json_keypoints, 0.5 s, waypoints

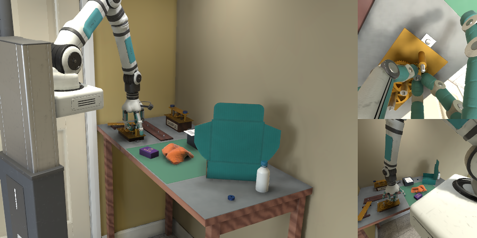R 488 125 63, 0 0 -100, -85 52 0, 8, tips 0 -12 145, 89 -29 145, 7 10 146, -7 10 146, -89 -29 145. Camera -653 -1302 663, 69 67 -29, 70 -71 2
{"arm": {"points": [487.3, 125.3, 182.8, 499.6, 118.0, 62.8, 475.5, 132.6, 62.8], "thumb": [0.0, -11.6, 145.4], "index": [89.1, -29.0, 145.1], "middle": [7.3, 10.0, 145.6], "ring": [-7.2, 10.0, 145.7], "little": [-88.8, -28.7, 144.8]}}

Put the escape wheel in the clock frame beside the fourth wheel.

{"arm": {"points": [487.6, 125.5, 182.6, 501.6, 117.1, 62.6, 474.0, 133.9, 62.6], "thumb": [0.0, -14.1, 146.0], "index": [89.5, -29.3, 144.7], "middle": [8.6, 11.3, 145.9], "ring": [-8.4, 11.2, 146.0], "little": [-89.9, -29.2, 144.2]}}
